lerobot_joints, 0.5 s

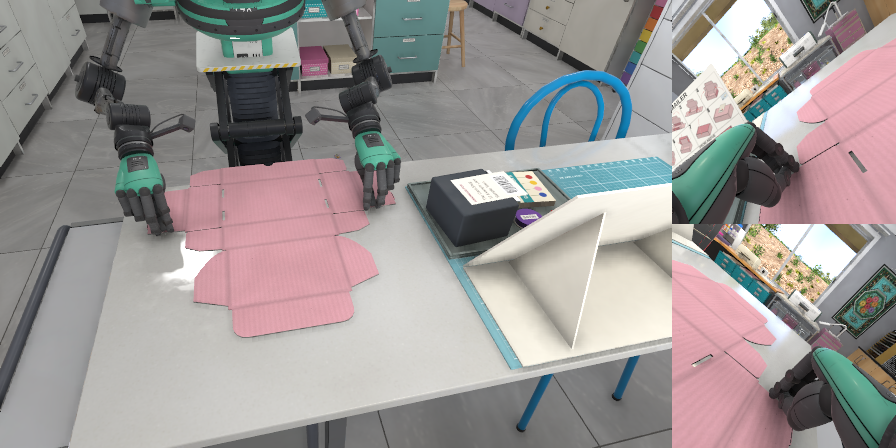R joints 29 32 -22 102 18 -47 21, 635 -194 764, 38 7 -92, 91 16 38, 0, tips 15 49 117, 26 46 124, 4 46 125, -10 42 60, -22 40 54. L joints 26 23 -19 104 -1 -56 32, 631 203 764, 38 2 -93, -93 -5 -38, 0, tips 15 -47 118, 27 -49 125, 4 -48 125, -10 -42 60, -21 -41 54. Torso joints 172. Base. Camera 1272 -10 1284, -74 16 -65, 20 98 2
{"right_j1.pos": 29.2, "right_j2.pos": 31.5, "right_j3.pos": -22.1, "right_j4.pos": 102.1, "right_j5.pos": 17.5, "right_j6.pos": -47.2, "right_j7.pos": 21.1, "right_grip.pos": 0, "right_thumb_x.pos": 14.7, "right_thumb_y.pos": 48.7, "right_thumb_z.pos": 117.0, "right_index_x.pos": 25.6, "right_index_y.pos": 45.9, "right_index_z.pos": 124.2, "right_middle_x.pos": 4.1, "right_middle_y.pos": 46.2, "right_middle_z.pos": 125.1, "right_ring_x.pos": -10.1, "right_ring_y.pos": 41.6, "right_ring_z.pos": 60.3, "right_little_x.pos": -21.8, "right_little_y.pos": 40.2, "right_little_z.pos": 54.5, "left_j1.pos": 26.3, "left_j2.pos": 22.8, "left_j3.pos": -18.8, "left_j4.pos": 104.2, "left_j5.pos": -0.7, "left_j6.pos": -56.1, "left_j7.pos": 31.5, "left_grip.pos": 0, "left_thumb_x.pos": 14.6, "left_thumb_y.pos": -46.5, "left_thumb_z.pos": 118.3, "left_index_x.pos": 27.2, "left_index_y.pos": -48.6, "left_index_z.pos": 125.2, "left_middle_x.pos": 3.9, "left_middle_y.pos": -48.3, "left_middle_z.pos": 125.4, "left_ring_x.pos": -10.1, "left_ring_y.pos": -41.6, "left_ring_z.pos": 60.0, "left_little_x.pos": -21.5, "left_little_y.pos": -40.7, "left_little_z.pos": 54.3, "t1.pos": 172.4, "forward.pos": 0.0, "left.pos": 0.0, "turn_left.pos": 0.0}

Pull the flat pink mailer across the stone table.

{"right_j1.pos": 27.7, "right_j2.pos": 29.0, "right_j3.pos": -20.3, "right_j4.pos": 100.7, "right_j5.pos": 17.8, "right_j6.pos": -47.7, "right_j7.pos": 17.9, "right_grip.pos": 0, "right_thumb_x.pos": 9.9, "right_thumb_y.pos": 43.4, "right_thumb_z.pos": 118.7, "right_index_x.pos": 27.3, "right_index_y.pos": 48.0, "right_index_z.pos": 124.7, "right_middle_x.pos": 4.1, "right_middle_y.pos": 47.8, "right_middle_z.pos": 126.9, "right_ring_x.pos": -10.2, "right_ring_y.pos": 41.7, "right_ring_z.pos": 60.2, "right_little_x.pos": -21.5, "right_little_y.pos": 40.2, "right_little_z.pos": 54.5, "left_j1.pos": 24.3, "left_j2.pos": 17.8, "left_j3.pos": -14.9, "left_j4.pos": 102.8, "left_j5.pos": -1.4, "left_j6.pos": -55.6, "left_j7.pos": 25.7, "left_grip.pos": 0, "left_thumb_x.pos": 10.6, "left_thumb_y.pos": -42.5, "left_thumb_z.pos": 119.9, "left_index_x.pos": 26.2, "left_index_y.pos": -46.8, "left_index_z.pos": 124.2, "left_middle_x.pos": 4.7, "left_middle_y.pos": -48.3, "left_middle_z.pos": 125.4, "left_ring_x.pos": -10.1, "left_ring_y.pos": -41.4, "left_ring_z.pos": 59.3, "left_little_x.pos": -21.0, "left_little_y.pos": -40.7, "left_little_z.pos": 54.3, "t1.pos": 187.1, "forward.pos": 0.3, "left.pos": 0.0, "turn_left.pos": 0.0}
